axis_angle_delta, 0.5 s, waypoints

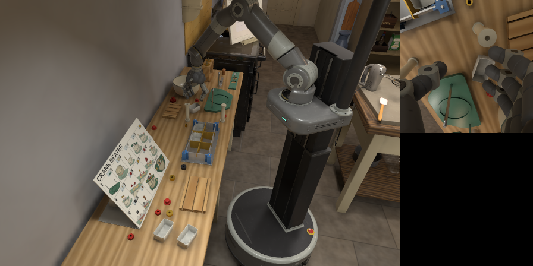R 367 -512 172, 2 -2 -100, 64 -77 3, 59, tips 0 -42 176, 30 40 178, 0 40 178, -30 40 178. Base. Camera 847 910 1036, -27 -75 -61, -94 33 1

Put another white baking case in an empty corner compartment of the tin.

position: -1.8 -9.5 -9.1; rotation: 0.00 0.00 -1.00 12.6; gripper: 6.0; thumb: 0.0 0.0 0.0; index: 0.0 0.0 0.0; middle: 0.0 0.1 0.0; ring: 0.0 0.0 0.0
base: 0.0 0.0 0.0
